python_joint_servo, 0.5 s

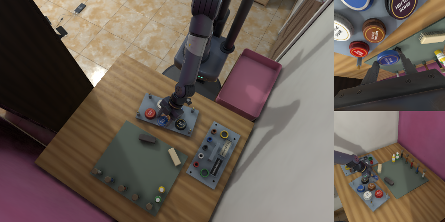R joints -11 30 105 -51 24 78, 544 20 112, 51 -23 -83, 40 92 0, 55. Torso joints 472. Base. Camera 824 168 1116, -31 -14 -94, -44 90 1
arm.servo_j([-0.185, 0.530, 1.825, -0.884, 0.421, 1.353])
arm.gripper.move(0.055)
torso.move(0.472)
base.move(0.000, 0.000, 0.000)

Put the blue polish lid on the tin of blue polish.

arm.servo_j([-0.389, 0.476, 2.109, -1.246, 0.474, 2.009])
arm.gripper.move(0.046)
